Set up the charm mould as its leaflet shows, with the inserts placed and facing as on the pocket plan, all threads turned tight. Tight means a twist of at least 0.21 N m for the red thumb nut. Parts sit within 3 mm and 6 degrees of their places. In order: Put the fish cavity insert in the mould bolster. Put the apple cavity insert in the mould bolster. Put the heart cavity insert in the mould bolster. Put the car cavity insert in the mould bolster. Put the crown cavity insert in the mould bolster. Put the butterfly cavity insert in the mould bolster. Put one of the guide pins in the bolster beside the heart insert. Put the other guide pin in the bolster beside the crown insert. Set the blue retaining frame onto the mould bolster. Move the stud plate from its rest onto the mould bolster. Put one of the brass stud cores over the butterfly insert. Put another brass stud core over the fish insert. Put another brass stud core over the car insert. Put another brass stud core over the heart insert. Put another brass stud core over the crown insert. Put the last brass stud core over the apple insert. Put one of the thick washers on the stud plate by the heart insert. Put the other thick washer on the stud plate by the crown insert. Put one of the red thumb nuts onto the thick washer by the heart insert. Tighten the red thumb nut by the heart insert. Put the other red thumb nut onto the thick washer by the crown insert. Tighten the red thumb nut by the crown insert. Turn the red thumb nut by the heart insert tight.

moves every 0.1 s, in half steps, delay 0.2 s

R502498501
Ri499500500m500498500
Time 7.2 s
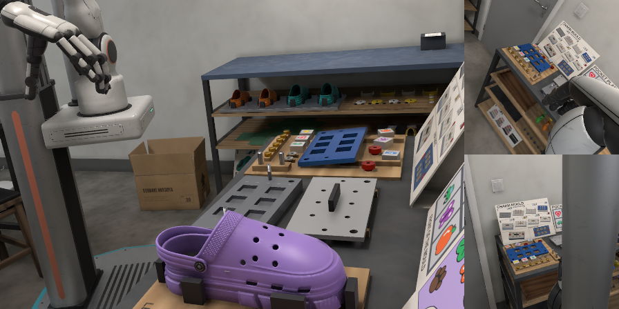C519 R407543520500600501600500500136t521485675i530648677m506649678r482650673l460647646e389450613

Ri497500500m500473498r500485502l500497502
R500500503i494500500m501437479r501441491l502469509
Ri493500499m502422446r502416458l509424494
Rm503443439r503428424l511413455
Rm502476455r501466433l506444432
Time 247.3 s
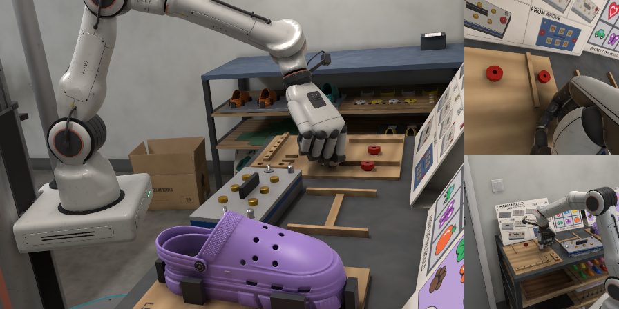C519 R541605527486596523548527417000t525554654i526577656m509564589r485561580l469560572e433496546

R500498497i498509500m500500509r500499504l501500505
Ri499506501m500499507r500500503l501500503
R500500497498500499500i499505501m500498505l501500502
R498498499494500495500i499504502m500500502r500500503l500500502
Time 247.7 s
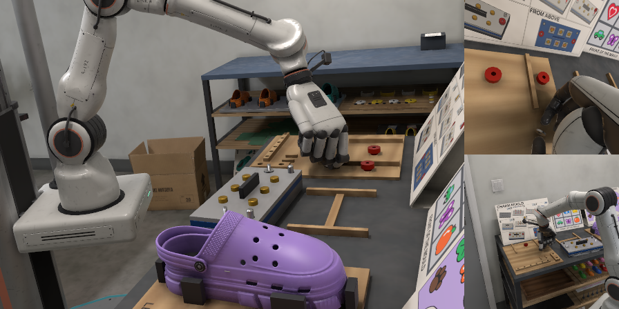C519 R541605526486596523548527417013t524542655i525590655m509563600r486559587l469556579e433496545

R499494502489500494500m500500502r500500503l500500502
R497490503486500492500r500500503l500500502
R497488503483500489500i500498500l501500502
R497486503482500488500i500497499r500499502
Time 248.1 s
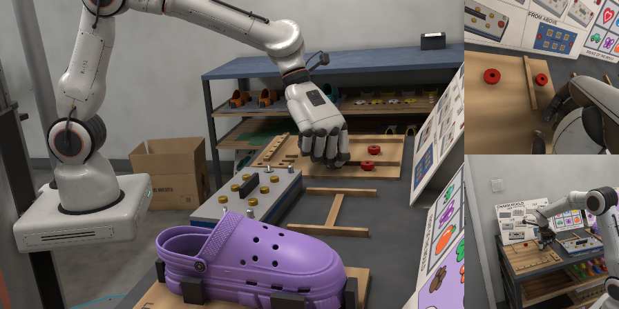C519 R542604525489598519549522416015t524542655i524595657m509562604r486558590l469557582e432495546

R497488503483500489500l501499501
R497492503486500492500i500498500
R499494502489500494500l500499501
Ri500499500
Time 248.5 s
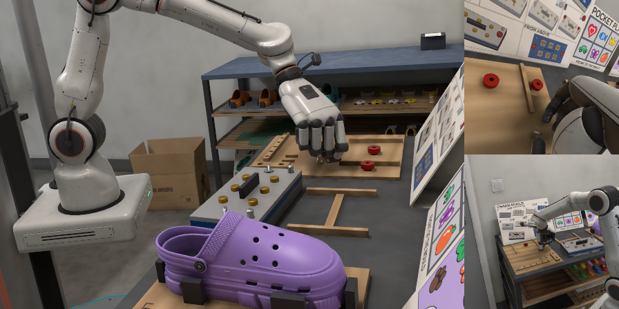C519 R542602525497600506550507414014t524542655i524593657m509562605r486557593l470556584e428494549

R498498499
hold
Rl501500500
hold
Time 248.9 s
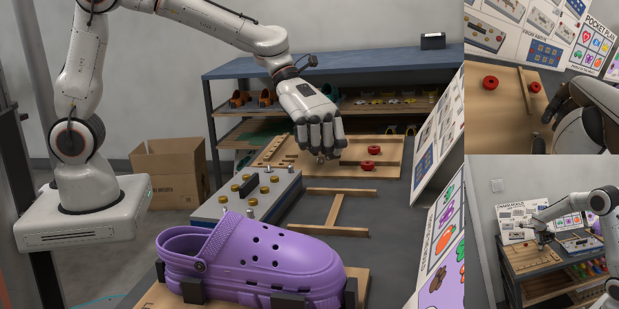C519 R542601525500600501550501414013t524542655i524592657m509562605r486557593l469555585e427493549

R499500494
R502502491
R503502490
R503500493
R503498493
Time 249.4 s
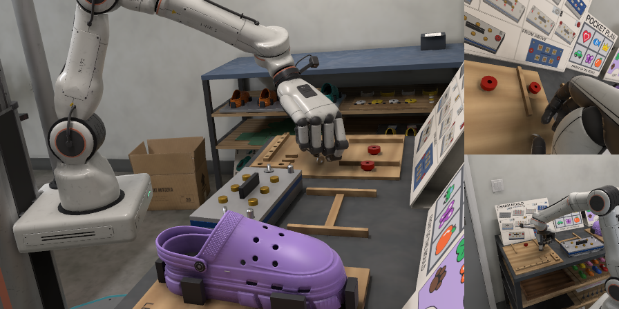C519 R543602524499600501550501414013t524542655i524592657m509562605r486557593l470555585e427494549

R503498493
R502498494
hold
R495496503
